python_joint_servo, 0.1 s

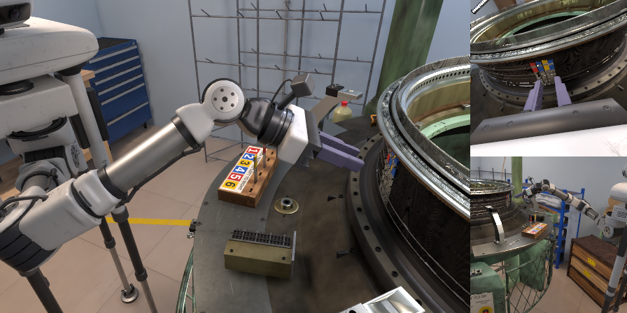R joints 26 99 -65 91 -115 58 -144, 881 287 1300, 73 55 -41, 59 -80 -1, 24. Torso joints 683. Base. Camera 1046 -135 1575, -60 59 -53, 72 70 -4
arm.servo_j([0.453, 1.728, -1.128, 1.590, -2.011, 1.016, -2.519])
arm.gripper.move(0.024)
torso.move(0.683)
base.move(0.000, 0.000, 0.000)

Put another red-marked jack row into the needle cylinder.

arm.servo_j([0.470, 1.739, -1.126, 1.761, -2.091, 1.133, -2.324])
torso.move(0.685)
